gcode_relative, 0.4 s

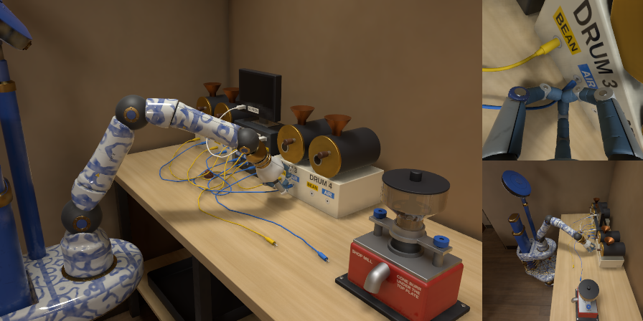R 655 -192 44, 64 6 -76, 41 -87 28, 1, tips 0 -9 134, 5 3 131, -9 6 134. Base. Camera -170 -1165 599, 52 78 -34, 83 -56 -1

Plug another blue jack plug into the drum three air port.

G91 G1 X0.6 Y0.4 Z0.1 A0.0 B0.0 C0.0 S0.0
M100 (thumb) 0.0 1.6 -2.2
M100 (index) -2.2 -1.9 -2.3
M100 (middle) 2.3 -1.2 -2.4
